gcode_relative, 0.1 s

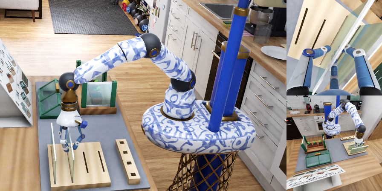R 578 246 978, -1 21 -98, 100 1 -1, 22, tips 0 -19 147, 17 10 146, -16 9 146. Base. Camera 708 1489 1873, -27 -85 -46, -96 24 12

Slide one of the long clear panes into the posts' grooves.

G91 G1 X0.0 Y0.0 Z0.0 A0.0 B0.0 C0.0 S21.6
M100 (thumb) 0.0 1.5 0.0
M100 (index) -1.0 -0.5 0.0
M100 (middle) 1.1 -0.5 0.0
